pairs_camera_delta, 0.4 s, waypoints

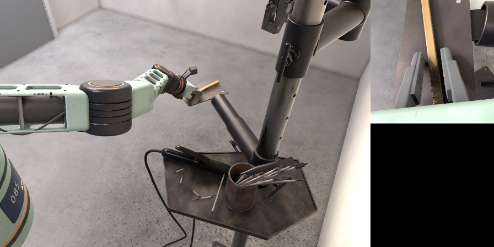R 56 -122 1176, 62 10 78, 61 56 -56, 22. Camera 818, 1 -72 -70

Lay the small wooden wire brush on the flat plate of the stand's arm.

position x=-22 y=-37 z=-61 rotation rx=+0.0 ry=+0.2 rz=+0.2 grip=+40
